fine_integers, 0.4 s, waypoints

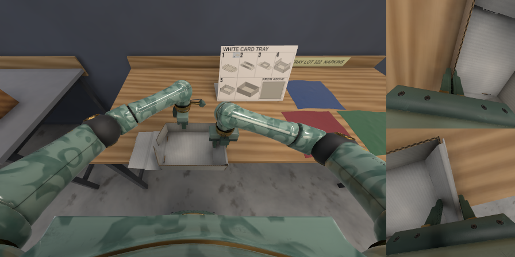R 419 -122 47, 0 -4 -100, -3 -100 4, 39. L 525 46 51, -5 1 -100, -100 1 5, 2. Base. Head 0 54. Camera 137 0 571, 58 0 -81, 0 -100 0
41890,-12249,4726,31015,-494,-20,3857,52517,4600,5054,21917,-22109,-739,201,0,0,0,13,9478

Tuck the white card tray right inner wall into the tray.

41790,-12515,2959,30489,-497,9,2863,52507,4565,5062,21881,-22095,-640,2,-3,-7,-2,10,9478
